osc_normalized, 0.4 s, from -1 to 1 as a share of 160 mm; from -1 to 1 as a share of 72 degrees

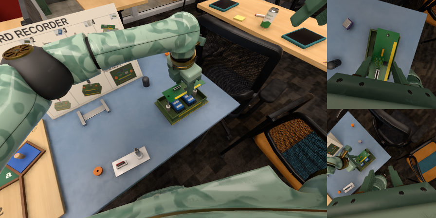R 367 -335 363, 34 -5 -94, -15 -99 0, 40. L 478 -167 106, 7 -18 -98, -94 -35 0, 55. Base. Camera 173 -17 469, 53 -12 -84, -23 -97 0

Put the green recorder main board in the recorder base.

[0.000, 0.000, 0.000, 0.000, 0.000, 0.000, 0.28, 0.002, -0.002, -0.045, 0.000, 0.000, 0.000, 0.21, 0.000, 0.000, 0.000]
